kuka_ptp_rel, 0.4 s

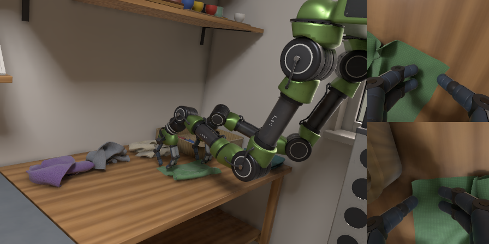R joints -29 15 94 -23 -76 -145, 562 -1 30, 0 0 -100, -99 12 0, 28, tips 0 -23 145, 12 23 147, -12 22 146. L joints -5 13 97 -10 -72 -165, 603 191 30, -1 0 -100, 99 17 -1, 27, tips 0 22 145, 12 -22 146, -12 -21 146. Torso joints 588. Base. Camera -283 1156 533, 63 -74 -23, -74 -66 13

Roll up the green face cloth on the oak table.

R: PTP_REL {A1 0.06, A2 -0.15, A3 -0.97, A4 -0.08, A5 1.03, A6 0.40}
R: GRIP(29.8)
L: PTP_REL {A1 0.10, A2 -0.12, A3 -1.09, A4 -0.01, A5 1.20, A6 0.13}
L: GRIP(30.3)
